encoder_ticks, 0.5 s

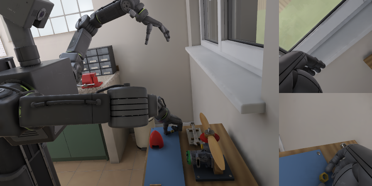R joints 87 3 -112 88 48 -48 81, 496 141 -3, -5 9 -99, 88 48 0, 12, tips 14 22 90, 14 57 91, 6 36 62, -8 34 56, -18 33 50. L joints -9 127 33 105 111 -67 34, 480 306 387, 0 0 -100, -100 0 0, 81, tips 13 10 103, 18 -89 104, 3 -90 105, -11 -90 102, -24 -88 86. Torso joints 685. Base. Camera 450 -599 448, -9 94 -31, 99 5 -15
3033,2081,769,3049,2597,1500,2974,12,14,22,90,14,57,91,6,36,62,-8,34,56,-18,33,50,1945,3489,2423,3237,3308,1289,2437,81,13,10,103,18,-89,104,3,-90,105,-11,-90,102,-24,-88,86,685,0,0,2048

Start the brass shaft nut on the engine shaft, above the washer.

3031,2080,768,3046,2597,1501,2973,4,14,27,90,15,50,92,6,36,62,-8,34,56,-18,33,50,1943,3490,2424,3235,3309,1289,2436,81,13,10,103,18,-89,104,3,-90,105,-11,-90,102,-24,-88,86,684,0,0,2048
